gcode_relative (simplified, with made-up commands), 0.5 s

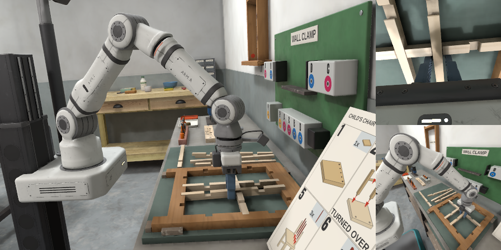R 584 -264 37, -2 0 -100, 4 -100 0, 24. Camera 548 -1002 383, -9 97 -21, 99 7 -8

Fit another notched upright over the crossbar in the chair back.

G91 G1 X-0.1 Y0.2 Z14.9 A0.4 B-1.0 C0.0 S23.9
